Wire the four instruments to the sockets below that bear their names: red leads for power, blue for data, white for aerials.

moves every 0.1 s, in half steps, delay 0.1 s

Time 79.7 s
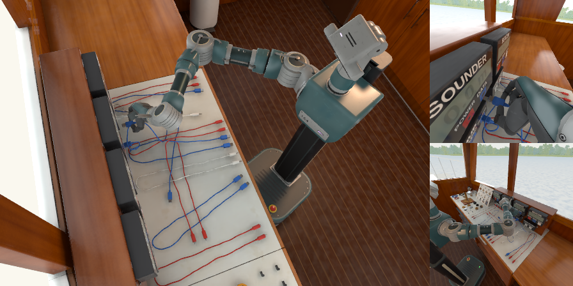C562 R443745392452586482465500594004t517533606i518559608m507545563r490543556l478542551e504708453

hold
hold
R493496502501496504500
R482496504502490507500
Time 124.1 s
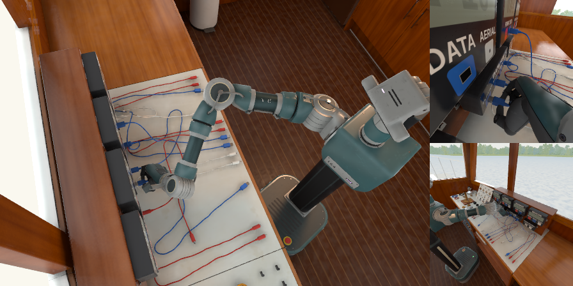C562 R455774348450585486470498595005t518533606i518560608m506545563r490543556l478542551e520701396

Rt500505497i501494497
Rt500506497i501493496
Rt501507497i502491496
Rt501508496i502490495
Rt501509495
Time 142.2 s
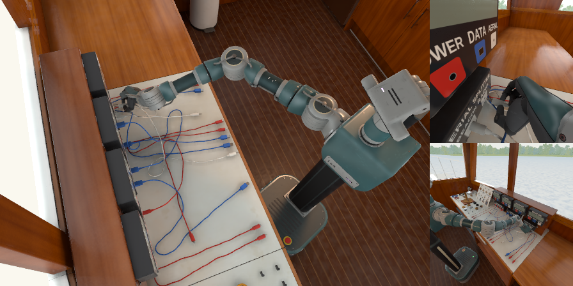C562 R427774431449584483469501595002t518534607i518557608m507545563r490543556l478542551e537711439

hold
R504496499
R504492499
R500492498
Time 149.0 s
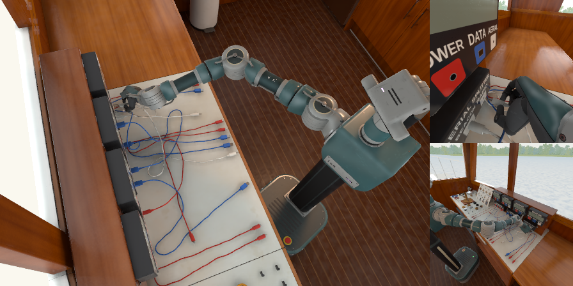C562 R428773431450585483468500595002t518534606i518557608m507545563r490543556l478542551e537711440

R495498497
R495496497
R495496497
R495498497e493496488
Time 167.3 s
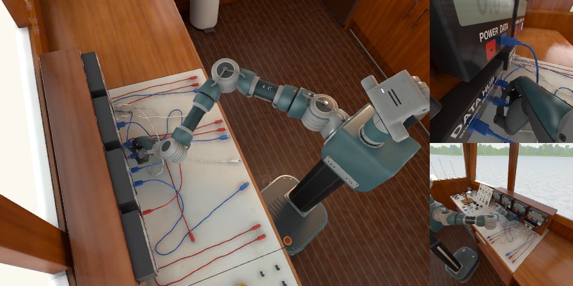C562 R445774374450583477458500591005t518533606i518560608m507545563r490543556l478542551e528711425

Rt500504498i501493496
Rt501506497i502492495
Rt501507497i502491495
R500498498t501508496i502490494
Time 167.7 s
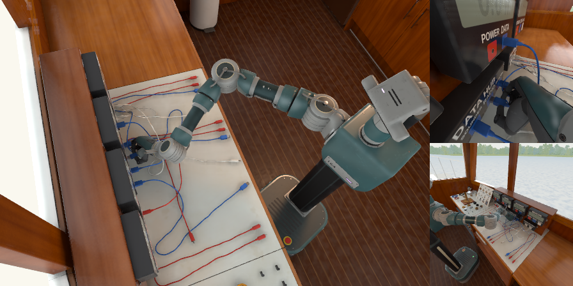C562 R445773374450583477458500591005t517533606i518560608m507545563r490543556l478542551e528712424

Rt501509496i502489494
hold
Rt502513493i503486491m500500501
R498496493t503523486i505477483r500499501l500500501
R495494488500502502500t505530478i507471475
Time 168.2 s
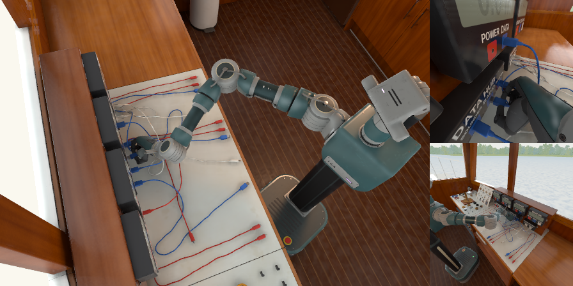C562 R445773374450583477458500591004t517533606i518560608m507545563r490543556l478542551e528712424

R491494485499504504500t505532476i508470474
R489494485497504503500r500501499
R490496489m500500499l500500499
hold
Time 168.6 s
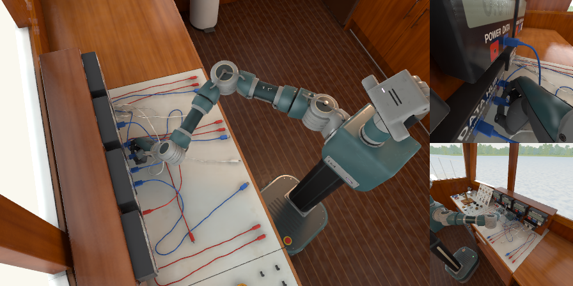C562 R444773373448583478460500592003t517535606i518562608m507545563r490542557l478542552e527712422

R494496490500500502500
hold
hold
R501496496500500500500t507529478i508468475
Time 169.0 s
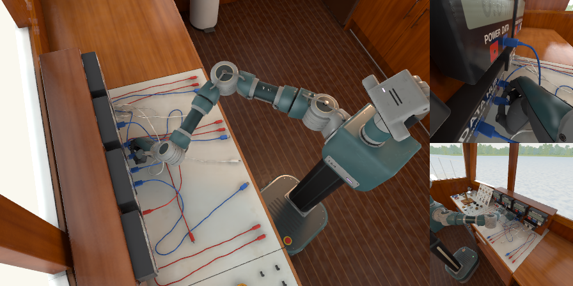C562 R444773373447582478461500592003t516536606i518563608m507545563r490543556l478542551e526712422

R506498501t505522485i506473482m500499503r500499502l501500501
R505498503t502506495i502489494m500498507r500499504l501498505
R505498503501500498500t501494500i500501499m500499507r500496507l501497506
R509500504502502494500t501492501i499504499m500500506r500498508l501498507
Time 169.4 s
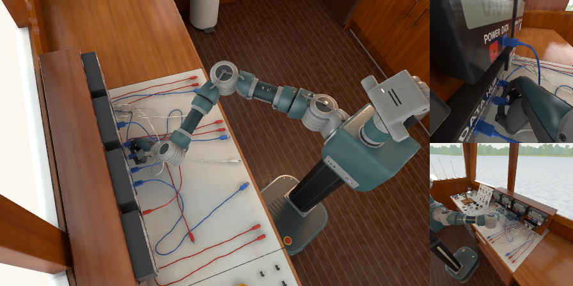C562 R444773373447582478461500592002t517536606i518562608m507544565r490542558l478541552e527712422

R514500508503504488500t501492502i500505500m500500506
R518500511506506483500t500495500i499504500
R518500511509506482500t500499499i500501500l500500501
R513500507505504487500t500501499r500500501
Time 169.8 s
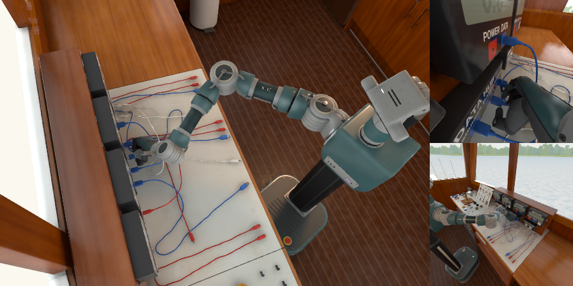C562 R446774374453586481464501593012t518527607i518566608m507543573r490540565l479539559e527711422

R508500502t500501500
hold
hold
Rt500502500i500498500
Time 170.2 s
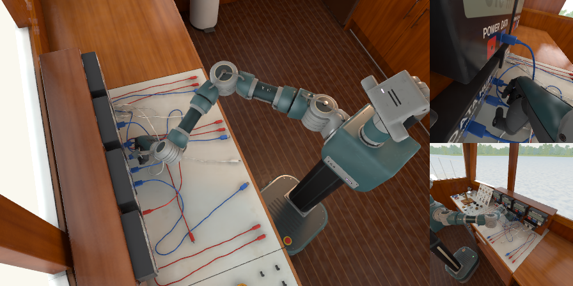C562 R448774376458589484465501594012t518528606i517566608m507543574r490540566l479539559e526711421

Rt500504500i500495500
R504496499501500502500t500504500
Rt500503500i501495500
Rt500502500i501495500
R502498499t500502500i501495500
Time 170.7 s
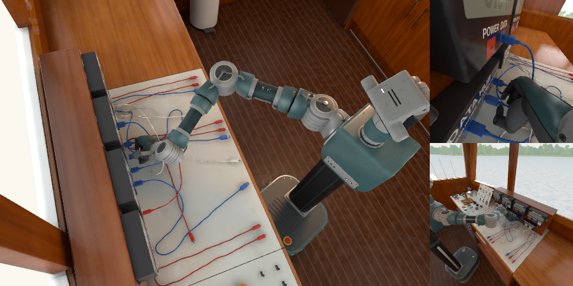C562 R448774376457589485465500594006t518532606i518561608m507543574r490540566l479539559e526711421

Rt500502500i500495500
Rt500503500i500495500
R499498498500502502500t500503500i500495500
R495498495500504502500t500503500i501495500
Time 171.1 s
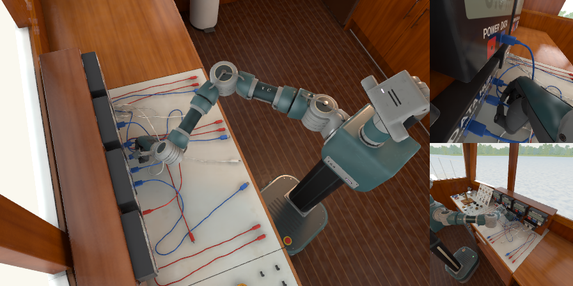C562 R448774375457589485465500594000t518534606i519555608m507543574r490540566l479539559e526711421

R492498490499506504500t501502498i501497498
R489498487499508504500t502511494i502489493m500500497r500500497l500501498
R486498484497508503500t503518489i504483488l501500497
R482496481497506505500t503518489i503481487m500500497r500500497
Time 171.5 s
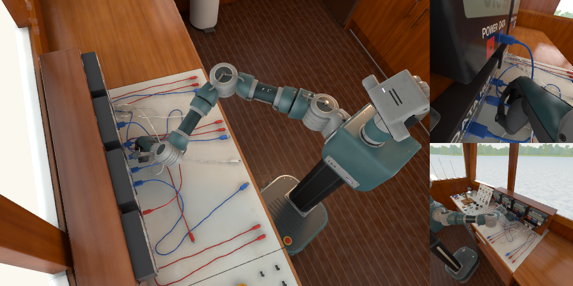C562 R447774376455588487470499595000t517536606i519554608m507543574r490540566l479539559e525712419

R479494478497506505500i503482488m500500497r500500497l501501498
R477494478499506506500m500500497r500500497l501500498
Ri504482489m500500497l500500498
Rm500500497r500500497l500500498
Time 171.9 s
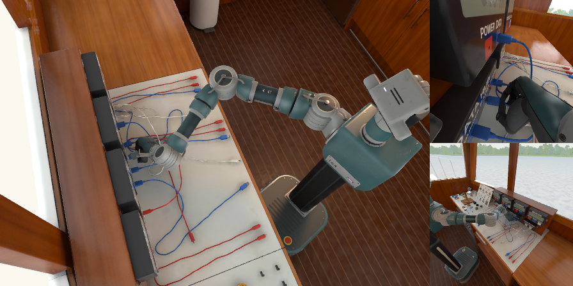C562 R446774375452587488476500597000t516539604i519554607m507543569r490540562l479540556e525713416

hold
Rm500500497r500501497l500501498
hold
Rm500500497l500501498
R484496483t504515491i504483489r499501499
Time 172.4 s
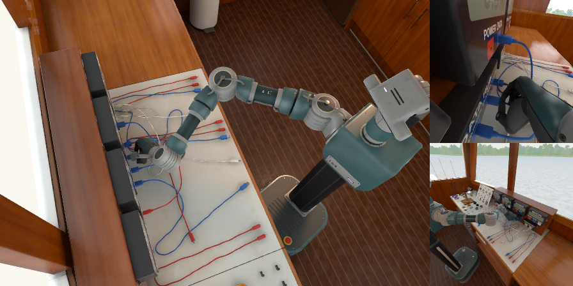C562 R446774374451587489477499597000t517539604i519554607m507543565r491541558l479540553e524713415

R494498492500498500500t502510495i502489494m500500501r499500501l500500501
R504498501500500500500t501499500i500502499m500500506r500499504l501499504
R505498503t501491503i499511501m500498508r500499508l501497505
R508496502t500489502i498512501m499499507l500499506
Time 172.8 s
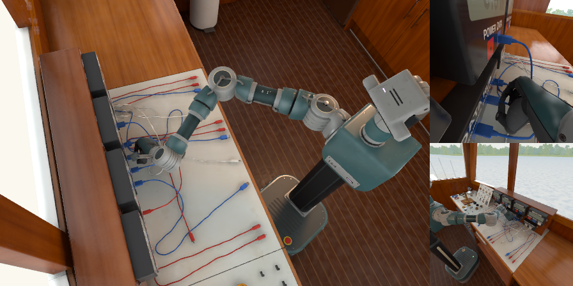C562 R446774374451587489476499597000t517538605i519554607m507543566r490541559l479540553e524712416

R516484500t501488502i498512501m499501505
R531470500t501492501i499504500r500500502
R558452492t500499500
R585442477500494500500i500498500
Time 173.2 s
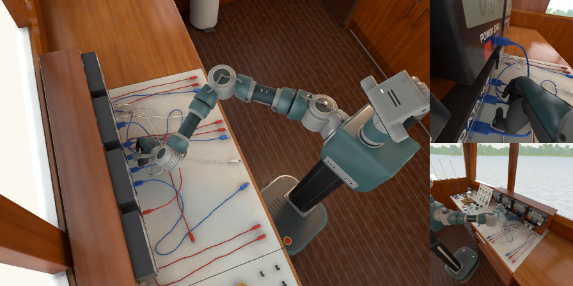C562 R449772374452587489476499597014t518526606i517568607m506543574r490540565l478539559e525711419

R601444454499478498500t500502500e512478532
R606454434499458496500
R601470421498440491500
R592484416498428491500
